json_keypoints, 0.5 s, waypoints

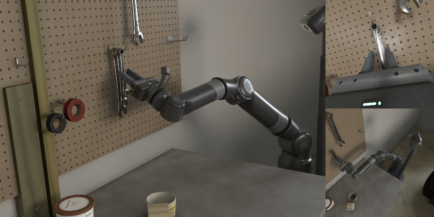R 555 600 416, 86 -15 49, -17 -98 -1, 34. Camera -158 1784 619, 42 -87 -24, -90 -43 -5
{"arm": {"points": [452.0, 618.1, 358.0, 560.0, 626.3, 416.5, 550.5, 572.8, 416.2]}}

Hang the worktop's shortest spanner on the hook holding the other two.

{"arm": {"points": [399.8, 627.3, 349.7, 507.8, 635.5, 408.1, 498.4, 582.0, 407.8]}}
